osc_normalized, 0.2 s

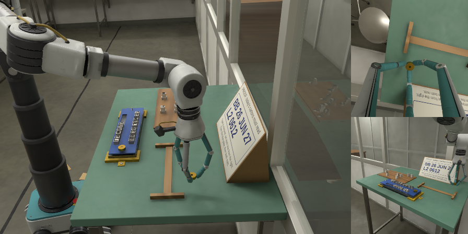R 549 -608 61, 1 -1 -100, 48 88 0, 20, tips 0 -16 198, 15 8 199, -14 8 199. Base. Camera 382 -1311 680, 16 85 -50, 98 -21 -5

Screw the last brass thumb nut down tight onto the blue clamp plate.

[-0.083, 0.302, 0.029, -0.003, 0.005, 0.420, 0.94, 0.000, 0.000, 0.000, -0.007, -0.003, -0.003, 0.006, -0.005, -0.003, 0.000, 0.000, 0.000]
